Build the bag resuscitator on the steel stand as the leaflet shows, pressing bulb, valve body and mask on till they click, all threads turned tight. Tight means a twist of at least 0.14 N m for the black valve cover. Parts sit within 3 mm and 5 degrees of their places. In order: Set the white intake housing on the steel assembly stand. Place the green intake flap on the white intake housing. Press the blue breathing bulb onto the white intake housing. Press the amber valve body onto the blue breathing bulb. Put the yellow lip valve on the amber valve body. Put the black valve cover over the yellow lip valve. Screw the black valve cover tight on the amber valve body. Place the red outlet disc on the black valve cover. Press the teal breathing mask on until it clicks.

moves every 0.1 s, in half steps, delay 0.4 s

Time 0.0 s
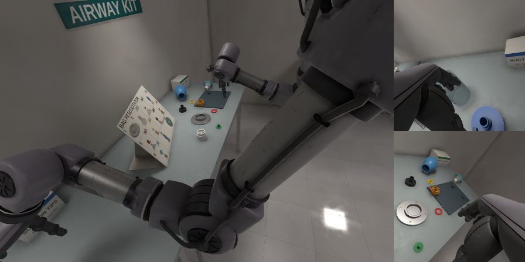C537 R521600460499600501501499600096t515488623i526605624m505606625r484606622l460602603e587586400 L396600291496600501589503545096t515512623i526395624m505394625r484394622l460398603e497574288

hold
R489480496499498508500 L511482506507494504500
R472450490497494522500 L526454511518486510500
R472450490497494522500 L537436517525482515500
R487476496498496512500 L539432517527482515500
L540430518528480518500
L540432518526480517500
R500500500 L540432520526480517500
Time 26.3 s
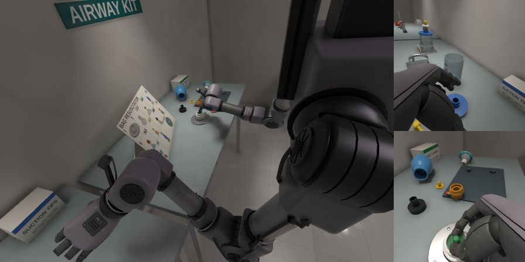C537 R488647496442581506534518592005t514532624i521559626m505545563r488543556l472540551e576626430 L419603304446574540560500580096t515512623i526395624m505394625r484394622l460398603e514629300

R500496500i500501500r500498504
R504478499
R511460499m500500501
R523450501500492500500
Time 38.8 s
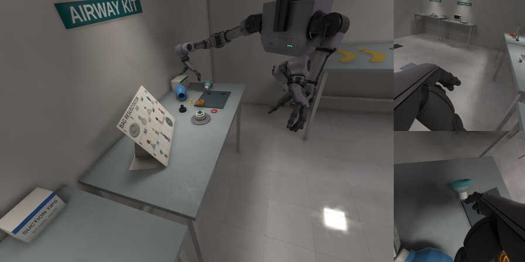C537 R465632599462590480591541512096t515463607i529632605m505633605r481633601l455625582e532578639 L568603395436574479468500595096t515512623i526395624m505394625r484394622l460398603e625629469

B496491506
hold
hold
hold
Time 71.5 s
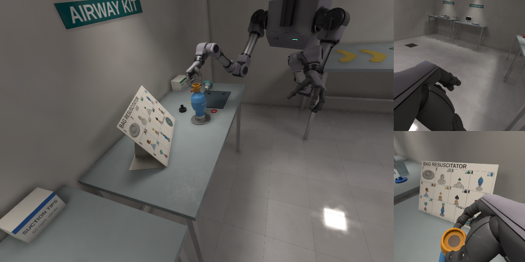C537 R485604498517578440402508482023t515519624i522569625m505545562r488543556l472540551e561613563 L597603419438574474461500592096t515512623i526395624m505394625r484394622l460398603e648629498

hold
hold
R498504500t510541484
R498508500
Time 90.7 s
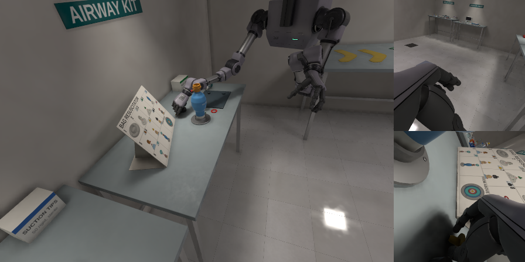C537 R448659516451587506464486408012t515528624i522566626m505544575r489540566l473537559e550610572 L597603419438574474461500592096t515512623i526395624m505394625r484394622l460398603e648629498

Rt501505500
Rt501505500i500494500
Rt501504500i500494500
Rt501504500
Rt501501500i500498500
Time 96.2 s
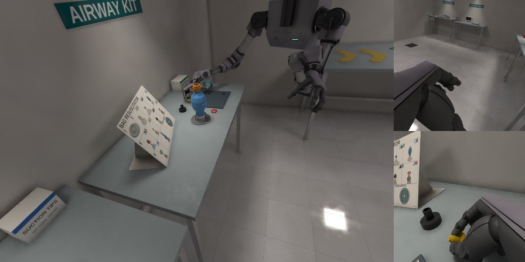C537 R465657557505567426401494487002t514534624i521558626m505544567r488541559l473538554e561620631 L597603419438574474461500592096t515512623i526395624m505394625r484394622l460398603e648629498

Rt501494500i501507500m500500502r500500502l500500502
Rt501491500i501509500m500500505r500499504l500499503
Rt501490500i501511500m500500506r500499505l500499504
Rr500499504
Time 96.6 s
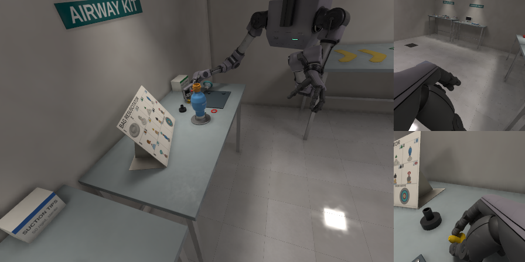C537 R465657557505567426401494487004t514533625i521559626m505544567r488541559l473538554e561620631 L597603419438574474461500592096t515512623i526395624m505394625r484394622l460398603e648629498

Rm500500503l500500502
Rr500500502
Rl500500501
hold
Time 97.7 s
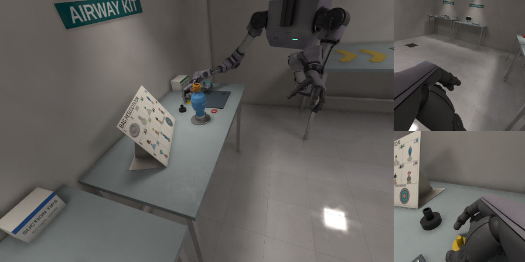C537 R465657557505567426401494487023t515520625i523572626m505544574r489540566l473537559e561620631 L597603419438574474461500592096t515512623i526395624m505394625r484394622l460398603e648629498

R498500502511530483500
R500502500511530483500
R500502500511530482500
R500500500509528484500
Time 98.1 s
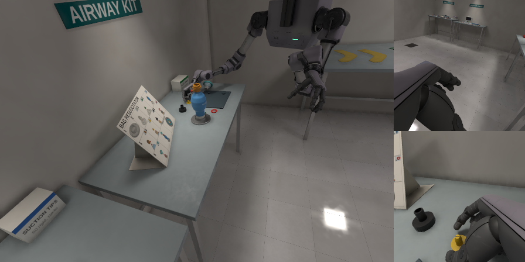C537 R465658557501571429400505504023t515520625i523572626m505544574r489540566l473537559e563622628 L597603419438574474461500592096t515512623i526395624m505394625r484394622l460398603e648629498

R498498502506518491500
R500500502
hold
hold
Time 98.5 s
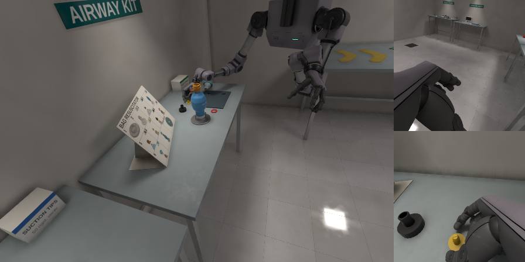C537 R465658558495576435405516526023t515520625i523572626m505544574r489540566l473537559e565625621 L597603419438574474461500592096t515512623i526395624m505394625r484394622l460398603e648629498

hold
hold
Rt500504500i500495500
Rt500506500i499493500
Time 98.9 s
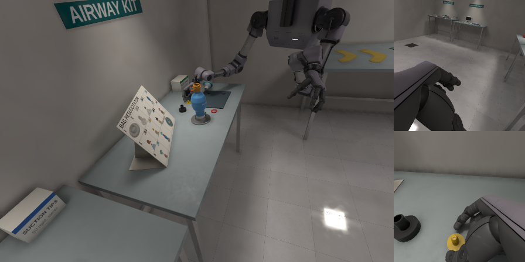C537 R465658558494577437407518532023t515520625i523572626m505544574r489540566l473537559e565625618 L597603419438574474461500592096t515512623i526395624m505394625r484394622l460398603e648629498

Ri500493500
Rt500505500i500493500
Rt500505500i500493500
Rt500505500i500493500
Rt500505500i500493500
Rt500505500i500495499
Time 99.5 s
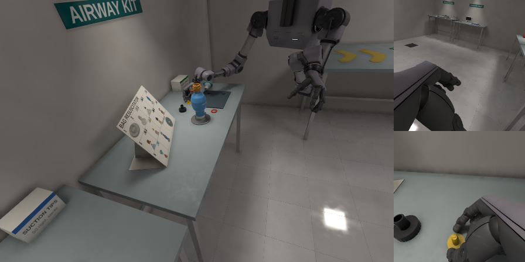C537 R465658558494577437407518532015t515525625i522566626m505544574r489540566l473537559e565625618 L597603419438574474461500592096t515512623i526395624m505394625r484394622l460398603e648629498

Rt500505500
Rt500501499i500497499
Rt500505498i499493498m500500499r500500499
Rt500508497i499489496m500500497r500500497l500500497
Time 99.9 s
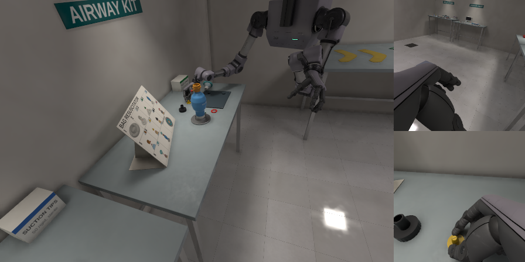C537 R465658558494577437407518532004t515531625i521557626m505544574r489540566l473537559e565625618 L597603419438574474461500592096t515512623i526395624m505394625r484394622l460398603e648629498

R500494500t501509498
R500484500i499491497m500500497r500500497
R501466496i499493498m500500497r500500497l500500498
R502444489500498500500m500500497l500500498
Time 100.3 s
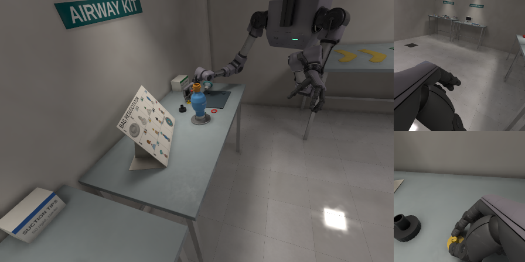C537 R465658558494577437407518532002t515532624i521556626m505544574r489540566l473537559e565625618 L597603419438574474461500592096t515512623i526395624m505394625r484394622l460398603e648629498

R507426474500494500500m500500497r500500497l500500498
R515416454500490500500t502504499i499496498m500500497r500500497l500500498
R522412438500486498500m500500497r500501498l500501498
R523412432500484498500t503506498i500494498l500501499
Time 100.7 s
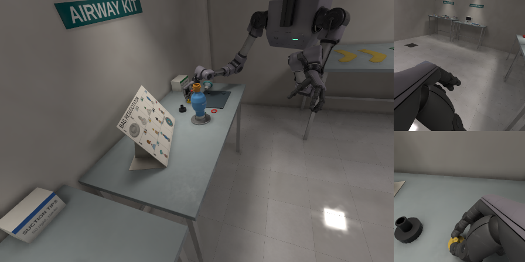C537 R465655558494577437407518532000t514534624i521554625m505544570r489540562l473537556e564625619 L597603419438574474461500592096t515512623i526395624m505394625r484394622l460398603e648629498

R521412432500484500500t502507498i499493498m500501499r500502499l500501499
R521412434500486500500i499492497m500501499l500501499
R523412434500486500500t500506498m500501498r500501498
R523416434500486500500t500506498i500495497r500501498l500501499
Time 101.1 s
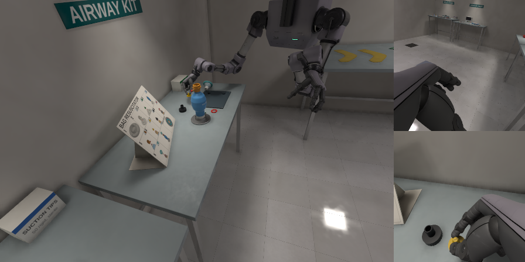C537 R468638549498577437405518526000t514534624i521554625m505544566r489540559l473538554e560624613 L597603419438574474461500592096t515512623i526395624m505394625r484394622l460398603e648629498

R523414434500486498500t499498502i500506502m500499510r500498508l500498507
R523412432500484498500t500497501i500503501
R521416432500484500500t500502499i500498499m500499507r500498507l500499505
R523420432500486500500t500500501i500503501m500500503r500500503l500500502
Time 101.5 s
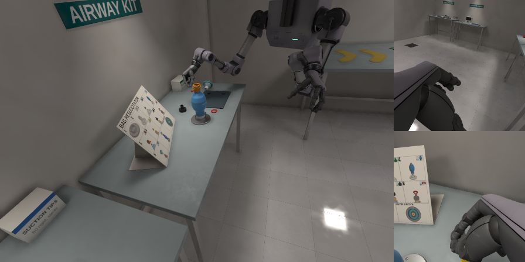C537 R473619535504577437403518516000t516538623i521549624m505545564r488542558l473539552e555622597 L597603419438574474461500592096t515512623i526395624m505394625r484394622l460398603e648629498

R529442421500486500500t500500501
R533486410500484500500
R529510423498488500500i500501500
R514510460498494500500
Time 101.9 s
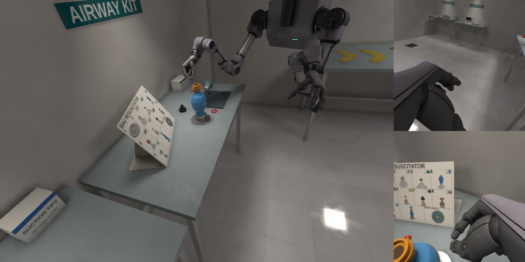C537 R478600521512577438402519505000t515537624i521552624m505543573r489540565l473537559e551614578 L597603419438574474461500592096t515512623i526395624m505394625r484394622l460398603e648629498

hold
hold
hold
hold
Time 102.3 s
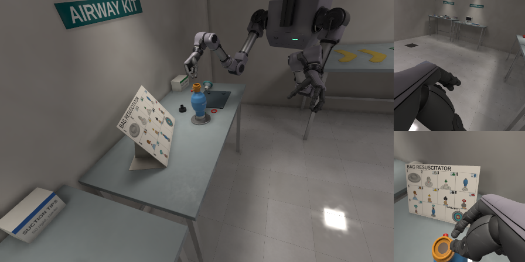C537 R485594504518577439402519495000t515537625i521555626m505543574r489540566l473537559e555608561 L597603419439574473461500592096t515512623i526395624m505394625r484394622l460398603e648629498

R490512539502490500500t500498500i500502500
R479528576504480501500t500495500i501506500
R478554584505476503500t500491500i501509500
R483576567504476501500t500489500i501511500
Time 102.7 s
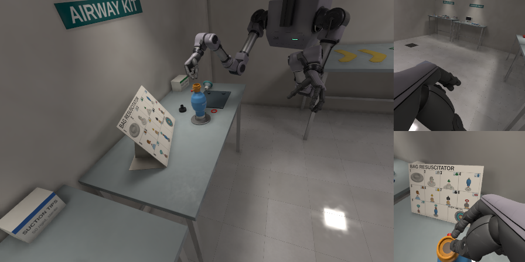C537 R485595503518577439402518494000t515537625i521555625m505543574r489540566l473537559e556608560 L597603419438574474461500592096t515512623i526395624m505394625r484394622l460398603e648629498

R488590549502476502500t500488500i501511500
R487592546502476502500t500491500i501509501
R488594543504478501500
R489596537503478504500i500503500
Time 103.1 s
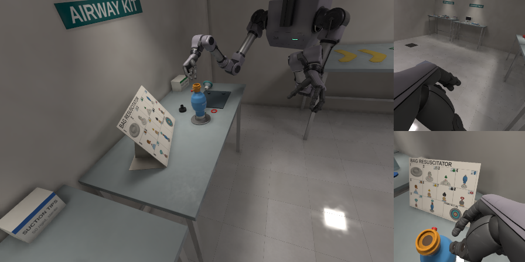C537 R482601515524579443403518483004t515533625i522560625m505543574r489540566l473537559e550612575 L597603419438574474461500592096t515512623i526395624m505394625r484394622l460398603e648629498

R490600531503478504500
R492598530503478504500
R491598528503478504500
R493592526504480501500
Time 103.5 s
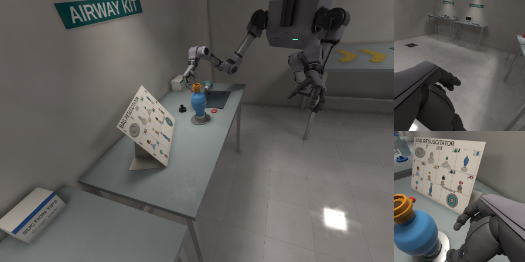C537 R480620525533580451407518467021t515521625i523572626m505543574r489540566l473537559e549617594 L597603419438574474461500592096t515512623i526395624m505394625r484394622l460398603e648629498

R495560517502486502500
hold
hold
hold
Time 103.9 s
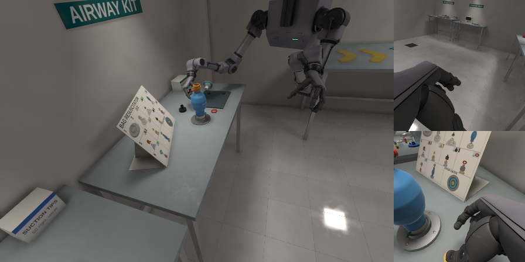C537 R478641532539582458414516452023t515521625i523573625m505543574r489540566l473537559e550618602 L597603419438574474461500592096t515512623i526395624m505394625r484394622l460398603e648629498

R508518490502502500500
R517534482
R519536482
R515530485
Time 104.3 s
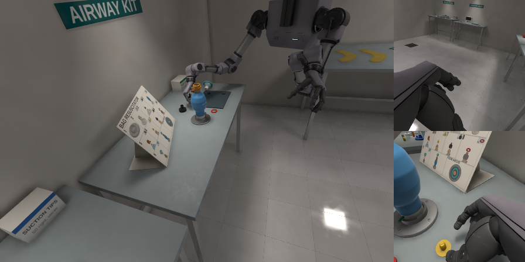C537 R477649534541583461417516447023t515521625i523573625m505543574r489540566l473537559e550618603 L597603419438574474461500592096t515512623i526395624m505394625r484394622l460398603e648629498

R512528487
R512524487
R507514493
hold
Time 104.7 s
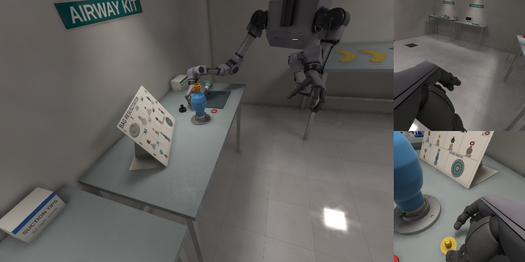C537 R480654531541583462417517447023t515521625i523573625m505543574r489540566l473537559e553620600 L597603419439574474461500592096t515512623i526395624m505394625r484394622l460398603e648629498

R500500500
hold
Rt500503500i500499500
Rt500506500i500495500
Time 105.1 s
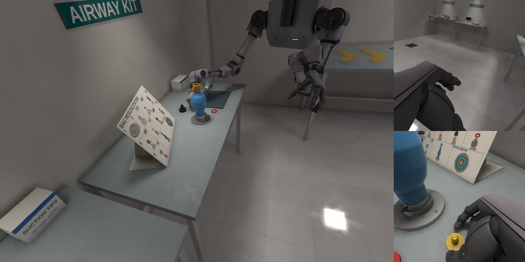C537 R482659529541583462417517447023t515521625i523573625m505543574r489540566l473537559e555621598 L597603419438574474461500592096t515512623i526395624m505394625r484394622l460398603e648629498

Rt500506500
Rt500505500i500495500
Rt500505500i500495500
Rt500505500i500495500
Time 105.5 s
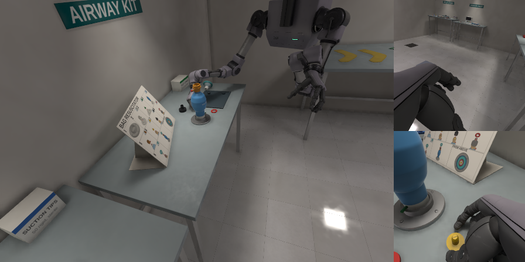C537 R482659529541583462417517447022t515521625i523573625m505543574r489540566l473537559e555622598 L597603419438574474461500592096t515512623i526395624m505394625r484394622l460398603e648629498

Rt500504500i500495500
Rt500504500i500495500
Rt500505500i500495500
Rt500505500i500495500
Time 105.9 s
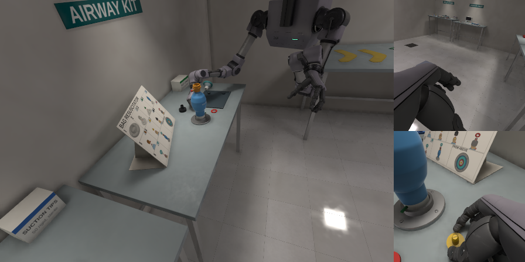C537 R482659529541583462417517447012t515528625i522567626m505543574r489540566l473537559e555622598 L597603419438574474461500592096t515512623i526395624m505394625r484394622l460398603e648629498

Rt500502499i500498499
Rt501505498i500494498m500500499r500500499l500500499
Rt501510496i499490496m500500497r500500497l500500498
Rl500500497
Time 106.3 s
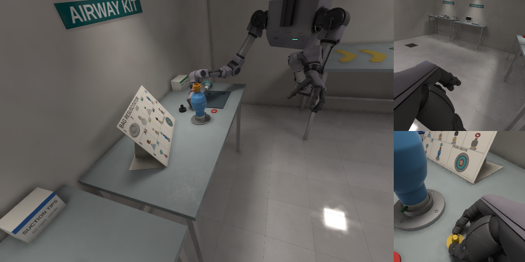C537 R482659529541583462417517447005t515533625i522561626m505543574r489540566l473537559e555622598 L597603419438574474461500592096t515512623i526395624m505394625r484394622l460398603e648629498

R500498500m500500497r500500497
R500490500m500500497r500500497l500500498
R500480500m500500497l500500498
R500468500m500500497r500500497l500500498
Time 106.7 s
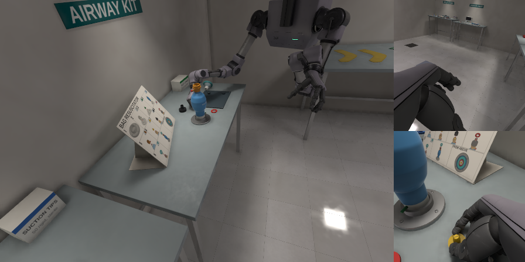C537 R482659529541583462417517447004t515533624i522561626m505543573r489540565l473537558e555622598 L597603419438574474461500592096t515512623i526395624m505394625r484394622l460398603e648629498

R500462500
R498472500m500500497r500501497l500501498
hold
Rm500500497r500501498l500501498
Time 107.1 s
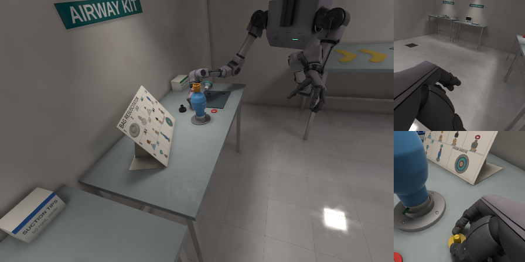C537 R482657529541583462417517447004t513534624i522561626m505543569r489540561l473537555e555621598 L597603419438574474461500592096t515512623i526395624m505394625r484394622l460398603e648629498

hold
R502494500500502500500m500501498r500501498l500501499
R501458494500508500500
R503420485500514500500
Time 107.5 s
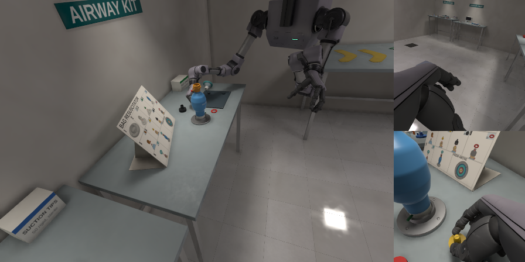C537 R482652529540583462417517448004t513534624i522561626m505543566r488541558l473538553e554621599 L597603419438574474461500592096t515512623i526395624m505394625r484394622l460398603e648629498

R502402479500518500500m500501499r500501500l500501499
R502400479500520500500
R504402481500520498500
R504400481500518498500
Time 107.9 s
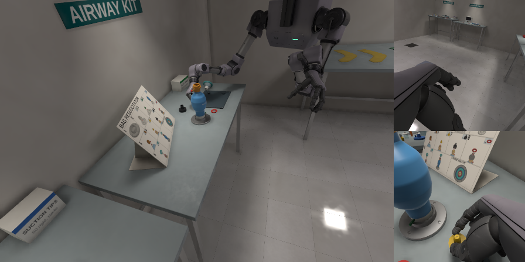C537 R482646528539583460414517451004t513534624i522561626m505544564r488542556l472539552e554621599 L597603419438574474461500592096t515512623i526395624m505394625r484394622l460398603e648629498

R503402477500518500500
R503404473500518500500
R505404466500518500500
R506408460500518500500
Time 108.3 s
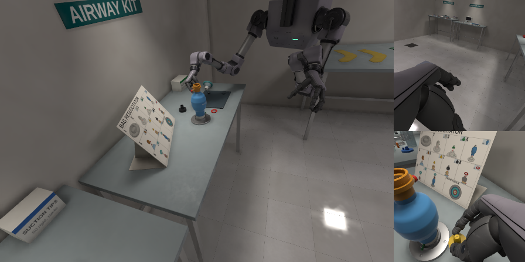C537 R483624524533583455408517464005t513534624i522561626m505545563r488543556l472540551e553619593 L597603419438574474461500592096t515512623i526395624m505394625r484394622l460398603e648629498

R505412454500520500500
R506422448500520500500
R508472437502520500500
R510522431502520500500
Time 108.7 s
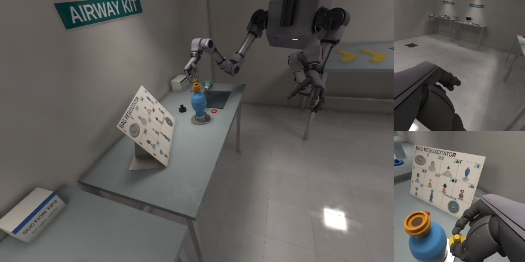C537 R483603517526583450404516477005t513534624i522561626m505545563r488543556l472540551e550614579 L597603419438574474461500592096t515512623i526395624m505394625r484394622l460398603e648629498

R509532453500514500500
R505516483
hold
hold
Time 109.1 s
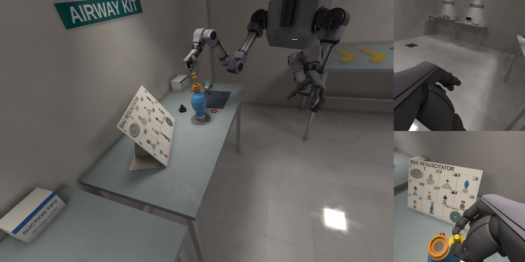C537 R484593505518583447402517492005t513534624i522561626m505545563r488543556l472540551e552605560 L597603419438574474461500592096t515512623i526395624m505394625r484394622l460398603e648629498

hold
hold
R502504491
R507508482
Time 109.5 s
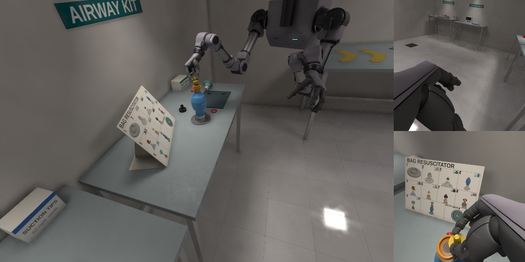C537 R485596501516583446401516496005t513534624i522561626m505545563r488543556l472540551e558605555 L597603419438574474461500592096t515512623i526395624m505394625r484394622l460398603e648629498

R510512478
R508512480
R504506489
R501500496
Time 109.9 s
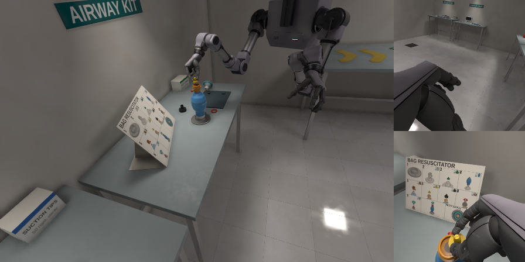C537 R485596500516583446401517496005t513534624i522561626m505545563r488543556l472540551e558605555 L597603419438574474461500592096t515512623i526395624m505394625r484394622l460398603e648629498

hold
R500500500
hold
R500506500
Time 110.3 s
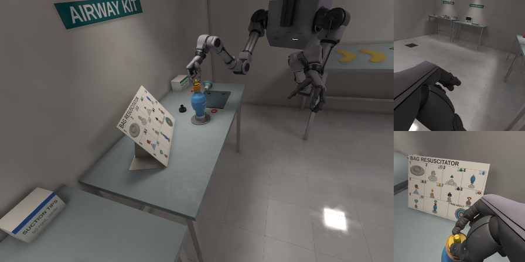C537 R487598497516583446401517496005t513534624i522561626m505545563r488543556l472540551e561605553 L597603419438574474461500592096t515512623i526395624m505394625r484394622l460398603e648629498

R500512500
R500516500
R500514500
R500510502
hold
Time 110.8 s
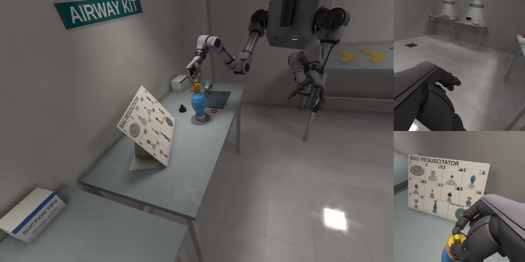C537 R487599496516583446401517496005t513534624i522561626m505545563r488543556l472540551e561605553 L597603419438574474461500592096t515512623i526395624m505394625r484394622l460398603e648629498

hold
hold
Rt502509498i499491497m500500501l500500501
Rt502503499i500496498m500499505r500498504l500499504
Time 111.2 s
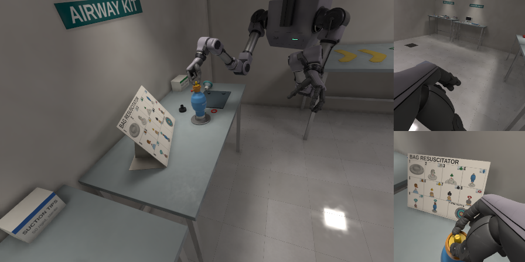C537 R487601497516583446401516496005t514534624i522560626m505545563r488543556l472540551e562607553 L597603419438574474461500592096t515512623i526395624m505394625r484394622l460398603e648629498

Rt501498500i500501500m500500506r500497507l500499506
Rt501496500i500503500m500498508r500499506l501498507
Rt501495500i501504500m500499507r500499506
Rt501495501r500500504l500499503
R500494502t501494501i501505501r500499503
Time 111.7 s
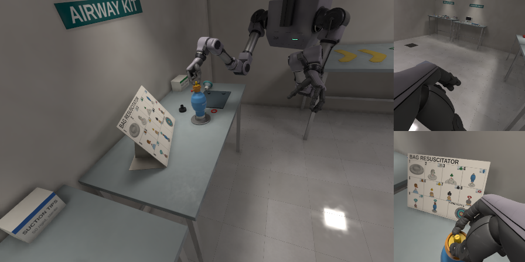C537 R487601497516583446401516496005t514533624i522560625m505544566r488542558l472539553e562607554 L597603419438574474461500592096t515512623i526395624m505394625r484394622l460398603e648629498

R499474506i501506501
R495450515i500504501
R490434529t499500500i500499500
R491446528t500502500
